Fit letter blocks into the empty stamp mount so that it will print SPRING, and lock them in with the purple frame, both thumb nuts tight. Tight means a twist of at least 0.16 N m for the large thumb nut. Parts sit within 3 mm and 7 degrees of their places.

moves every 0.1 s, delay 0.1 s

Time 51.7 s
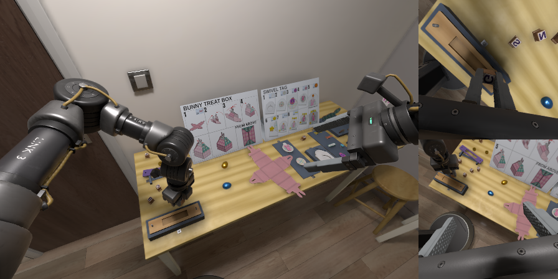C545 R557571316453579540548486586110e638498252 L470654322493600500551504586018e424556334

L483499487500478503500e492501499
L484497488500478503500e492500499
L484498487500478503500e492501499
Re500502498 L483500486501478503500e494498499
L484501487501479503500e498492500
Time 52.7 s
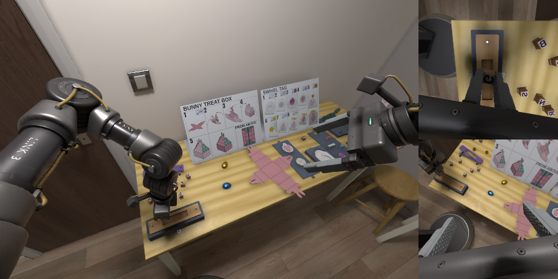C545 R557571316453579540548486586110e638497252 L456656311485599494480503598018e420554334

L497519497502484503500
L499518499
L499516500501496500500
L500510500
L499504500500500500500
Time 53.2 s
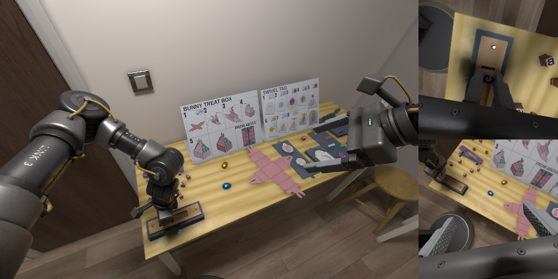C545 R557571316453579540548486586110e637497252 L455664310483598493463500593018e421562333

L500500500
hold
hold
hold
L500502500
L500504500499500501500
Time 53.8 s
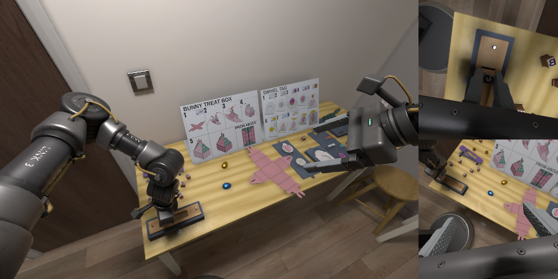C545 R557571316453579540548486586110e637497252 L455665310483598493463500593018e421563333

L500506500
L500505500
L500504500
L500504499
L499505499
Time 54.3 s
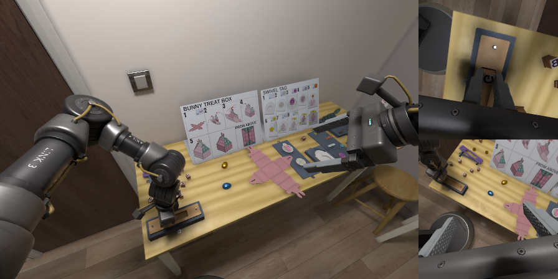C545 R557571316453579540548486586110e637497252 L455667310482598492463500593018e422564333

L499505499
L500503500
hold
hold
L500501500500499500511
hold
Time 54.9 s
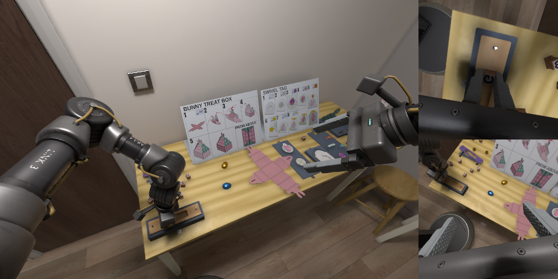C545 R557571316453579540548486586110e638497252 L455668310482598492463500593018e422566333

hold
hold
hold
hold
L500496500
L500489500
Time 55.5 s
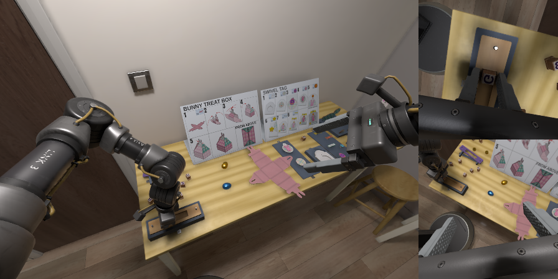C545 R557571316453579540548486586110e638497252 L455669310482598492462500593029e422566333

L500482501
L500480500
L500480501500503501509
L500480502501509501500
L501481506501514503500e514480503
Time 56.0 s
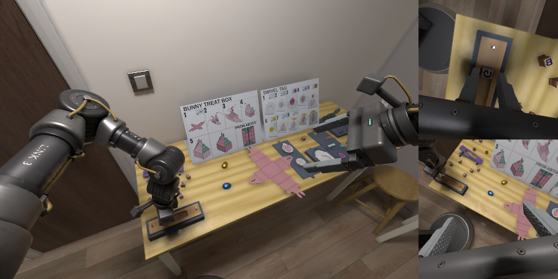C545 R557571316453579540548486586110e638497252 L455661310481598493463500593033e421560334

L501482509502518503500e519479503
L503485513503519504500
L504489516504520503500e523480501
L505494519505520503500e524480501
L505498522506520502500e521485500
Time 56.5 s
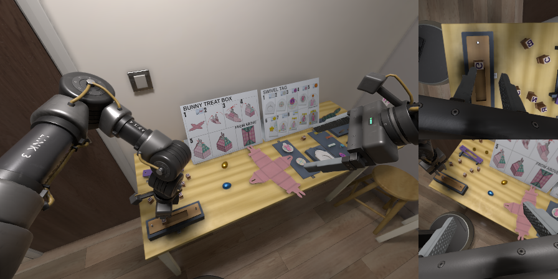C545 R557570316453579540548486586110e637497252 L456653315476597503491495599038e429551335

L505501522506520502500e513495500
L506502522505520501500e507499500
L506502521505521501500
L506502521505521501500
L506503520504521501500
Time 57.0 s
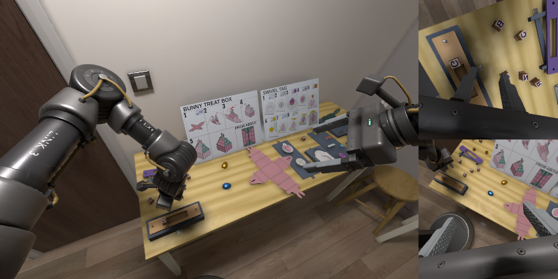C545 R557571316453579540548485586110e638497252 L459654325477595519524487596038e436548335

L507502521504520501500e495504500
L507502520503520502500e492507500
L507502520503521502500e492505500
L507501520503521503500
L506502520503520503500
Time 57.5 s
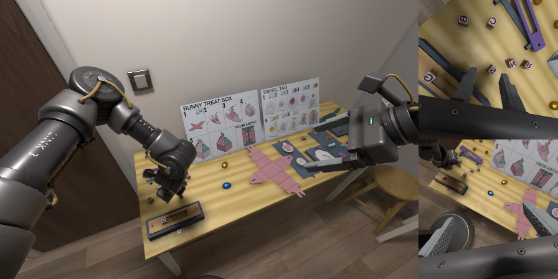C545 R557570316453579540548486586110e637497251 L462654335484594531556483581038e434549335

L506502520502520504500
Re500500501 L506503520502520505500e493505500
L506504520503520506500e492512500
Re501500501 L506506519503520506500e488517500
L505508518502520506500
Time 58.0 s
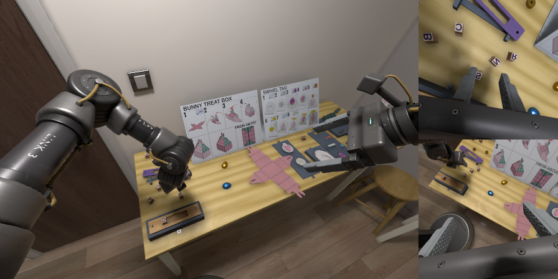C545 R557571316453579540548486586110e638497252 L465656345489591539580485558038e431552335

L503512516502520506500
L504512514503520507500e491517500
L502515512503520507500e491521497
L501517509502518507500e490521498
L500517509502516507500e492521497
